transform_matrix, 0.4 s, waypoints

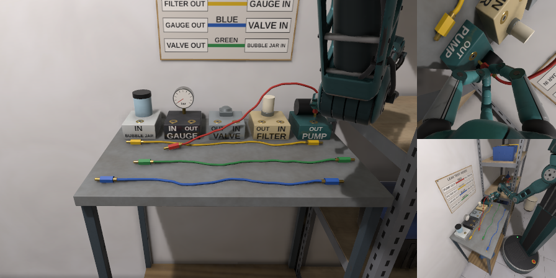R 308 -513 102, 77 -33 -55, 51 -19 84, 1, tips 0 0 147, 11 7 152, -11 6 152. Base. Camera -38 253 384, 66 -61 -45, -68 -73 0
matrix: 0.379 0.514 0.770 0.308 0.925 -0.189 -0.329 -0.513 -0.024 0.837 -0.547 0.102; gripper: 0.001; thumb: 0.000 0.000 0.147; index: 0.011 0.007 0.152; middle: -0.011 0.006 0.152
base: 0.000 0.000 0.000

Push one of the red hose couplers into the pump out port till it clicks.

matrix: 0.379 0.523 0.764 0.306 0.925 -0.200 -0.322 -0.511 -0.015 0.829 -0.560 0.099; gripper: 0.004; thumb: 0.000 0.006 0.143; index: -0.011 -0.007 0.136; middle: 0.011 -0.007 0.136
